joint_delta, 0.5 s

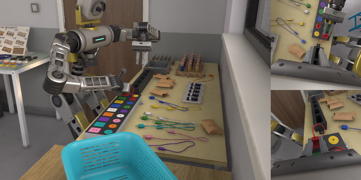R joints 57 52 -88 121 -68 38 -64, 278 -10 813, -22 83 -50, 97 26 0, 22. L joints 75 58 -60 139 -84 82 5, 307 115 951, 11 -41 -91, -97 -26 0, 22. Torso joints 332. Base. Camera 1025 -1172 1320, -47 81 -34, 86 50 0

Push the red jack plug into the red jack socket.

R500500489489509496479478 L502499501498503502500500 T499
